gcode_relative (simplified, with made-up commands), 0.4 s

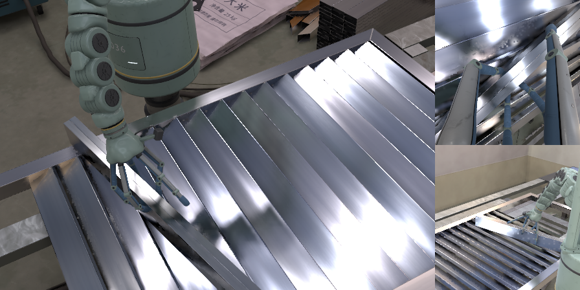R 545 328 108, 15 38 -91, 93 -37 0, 39, tips 0 -24 191, 117 -38 183, 16 22 191, -16 22 191, -114 -37 184. Camera 1247 980 1223, -60 -37 -71, -46 89 -8

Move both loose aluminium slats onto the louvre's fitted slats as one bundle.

G91 G1 X-1.7 Y2.5 Z16.7 A0.0 B0.0 C0.0 S24.4
M100 (index) -4.3 1.1 2.9
M100 (little) 2.4 0.8 1.3
